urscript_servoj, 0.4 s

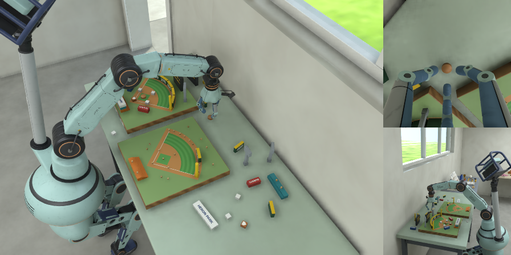R joints 18 30 66 4 72 149, 559 -179 45, 1 1 -100, -98 -20 -1, 41, tips 0 -29 147, 24 14 146, -25 14 146. Torso joints 109. Base. Camera -184 -1012 1154, 41 54 -74, 79 -61 -1
servoj([0.3226, 0.5211, 1.1604, 0.0784, 1.2524, 2.5977])
rq_move(182)
set_thumb([0.000, -0.029, 0.147])
set_index([0.024, 0.014, 0.146])
set_middle([-0.025, 0.014, 0.146])
set_torso([0.109])
set_base([0.000, 0.000, 0.0000])

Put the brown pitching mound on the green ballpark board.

servoj([0.3181, 0.5289, 1.1666, 0.0695, 1.2402, 2.6037])
set_thumb([0.000, -0.028, 0.147])
